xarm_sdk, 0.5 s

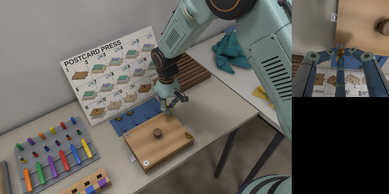R 487 75 880, 0 0 -100, 27 96 0, 12, tips 0 -14 147, 12 7 146, -12 7 146. Base. Camera 0 334 1559, 63 -22 -75, -42 -90 -8
arm.set_servo_cartesian([486.6, 75.2, 879.7, -179.8, -0.2, 164.1])
arm.set_gripper_position(74)
arm.move_thumb(0.0, -14.3, 146.7)
arm.move_index(12.1, 7.4, 146.0)
arm.move_middle(-12.0, 7.5, 146.0)
base.move(0.0, 0.0, 0.0)

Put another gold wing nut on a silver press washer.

arm.set_servo_cartesian([485.4, 74.1, 855.4, -176.9, 1.1, 164.2])
arm.set_gripper_position(0)
arm.move_thumb(0.0, -10.4, 145.1)
arm.move_index(11.7, 5.4, 145.5)
arm.move_middle(-9.9, 3.9, 144.7)
